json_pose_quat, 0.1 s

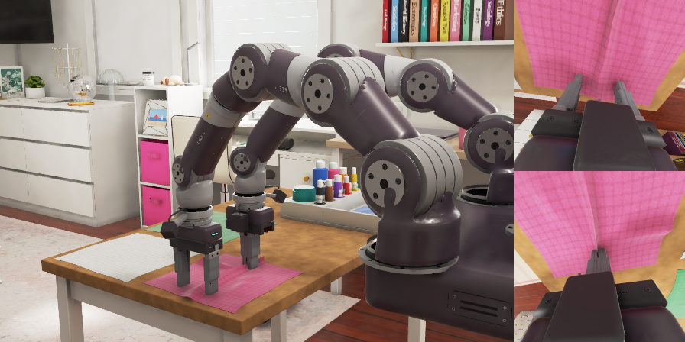R 526 -72 13, -1 1 -100, 100 -1 -1, 2. L 530 94 18, 0 -1 -100, -100 0 0, 62. Base. Camera -263 958 465, 59 -79 -19, -80 -60 -2
{"right": {"position": [0.526, -0.072, 0.013], "rotation": [0.004, -0.710, -0.704, 0.000], "gripper": 0.002}, "left": {"position": [0.530, 0.094, 0.018], "rotation": [0.001, 0.705, -0.709, 0.003], "gripper": 0.062}, "base": [0.000, 0.000, 0.000]}

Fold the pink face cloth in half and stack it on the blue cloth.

{"right": {"position": [0.526, -0.072, 0.012], "rotation": [0.005, -0.710, -0.705, 0.001], "gripper": 0.000}, "left": {"position": [0.531, 0.094, 0.015], "rotation": [0.000, 0.706, -0.709, 0.003]}}
